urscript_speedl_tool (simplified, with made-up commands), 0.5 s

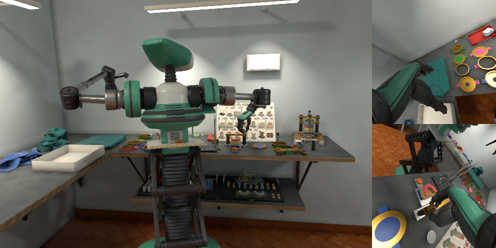R 381 414 1859, -1 100 0, -91 -1 -41, 17, tips 15 32 123, 24 64 126, 6 63 125, -10 42 56, -22 42 51. L -464 188 1811, -1 100 -1, 16 0 -99, 96, tips 15 12 123, 21 -106 124, 4 -106 125, -13 -107 122, -28 -104 102. Base. Camera 523, -1 19 98, 100 3 0

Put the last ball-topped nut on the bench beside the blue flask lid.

right: speedl(in_tool([-0.001, 0.006, -0.003, 0.00, 0.01, -1.27]), a=5)
right: rq_move(250)
right: set_thumb([0.000, 0.000, 0.000])
right: set_index([0.000, 0.000, 0.000])
right: set_middle([0.000, 0.000, 0.000])
right: set_ring([0.000, 0.000, 0.000])
right: set_little([0.000, 0.000, 0.000])
left: speedl(in_tool([0.000, 0.000, 0.000, 0.00, 0.00, 0.00]), a=5)
left: rq_move(0)
left: set_thumb([0.000, 0.000, 0.000])
left: set_index([0.000, 0.000, 0.000])
left: set_middle([0.000, 0.000, 0.000])
left: set_ring([0.000, 0.000, 0.000])
left: set_little([0.000, 0.000, 0.000])
set_base([0.000, 0.000, 0.000])
